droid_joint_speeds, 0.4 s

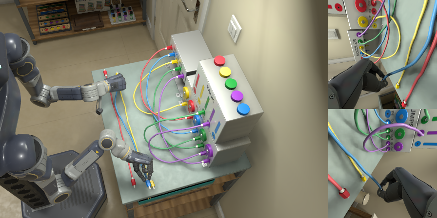R joints 12 7 -29 113 -45 -85 -12, 453 -286 945, 2 -76 -65, 100 3 -1, 0, tips 15 37 124, 16 57 125, 7 45 63, -10 43 57, -22 42 52. L joints 25 7 -56 113 -46 -87 -7, 453 217 937, 14 75 -64, -98 19 0, 0, tips 15 -37 125, 16 -57 127, 6 -45 64, -10 -43 57, -22 -42 51. Torso joints 608. Base. Camera 331 -653 2194, 20 46 -87, 95 -30 6

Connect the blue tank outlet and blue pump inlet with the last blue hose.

[0.26, 0.17, 0.20, 0.31, 0.83, 0.16, -0.94, 1.00, 0.000, 0.018, -0.006, 0.002, -0.018, -0.006, 0.000, 0.000, 0.000, 0.000, 0.000, -0.002, 0.002, 0.000, -0.003, -0.42, 0.51, 0.00, -0.02, 0.56, -0.14, -0.17, 1.00, 0.000, 0.000, 0.000, 0.000, 0.000, 0.000, 0.000, 0.000, 0.000, 0.000, 0.000, 0.000, 0.000, 0.000, 0.000, -0.001, 0.000, 0.000, 0.000]
